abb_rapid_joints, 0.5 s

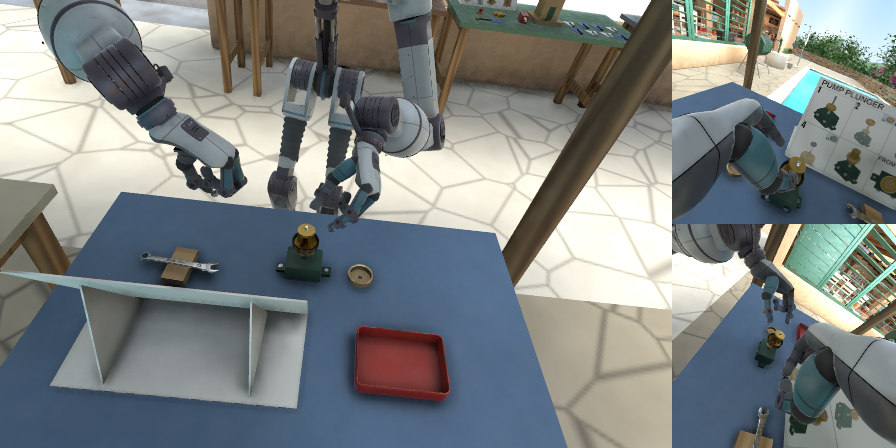R joints 98 34 -84 86 106 -60 -45, 743 -7 201, 1 1 -100, 1 100 1, 0, tips 23 43 134, 27 70 136, 9 55 84. L joints 23 22 -8 127 6 -68 83, 682 203 164, 54 -54 -64, -71 -70 -1, 30, tips 21 -23 153, 22 -94 155, 8 -54 92. Torso joints 505. Camera 1274 306 716, -71 -10 -69, -23 97 10
T_ROB_R: MoveAbsJ [98.3,33.9,-84.1,85.8,106.1,-59.9,-45.3], vmax, fine, tool0;
T_ROB_R: g_MoveTo 0.0;
T_ROB_R: Set_thumb [23.3,42.7,133.7];
T_ROB_R: Set_index [27.0,70.2,136.1];
T_ROB_R: Set_middle [8.9,54.8,84.4];
T_ROB_L: MoveAbsJ [22.7,22.3,-8.0,126.7,6.4,-67.6,83.1], vmax, fine, tool0;
T_ROB_L: g_MoveTo 30.4;
T_ROB_L: Set_thumb [21.5,-23.0,153.4];
T_ROB_L: Set_index [22.0,-93.6,154.8];
T_ROB_L: Set_middle [8.5,-53.9,92.5];
Set_torso [504.9];

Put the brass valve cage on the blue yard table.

T_ROB_R: MoveAbsJ [98.4,34.0,-84.1,85.9,106.1,-59.9,-45.2], vmax, fine, tool0;
T_ROB_R: g_MoveTo 0.1;
T_ROB_R: Set_thumb [23.6,45.5,132.5];
T_ROB_R: Set_index [27.4,67.1,134.7];
T_ROB_R: Set_middle [8.9,54.8,84.6];
T_ROB_L: MoveAbsJ [24.2,19.9,-11.0,123.0,2.8,-65.6,83.9], vmax, fine, tool0;
T_ROB_L: g_MoveTo 27.1;
T_ROB_L: Set_thumb [21.5,-25.1,153.4];
T_ROB_L: Set_index [22.0,-91.3,154.8];
T_ROB_L: Set_middle [7.9,-54.0,92.8];
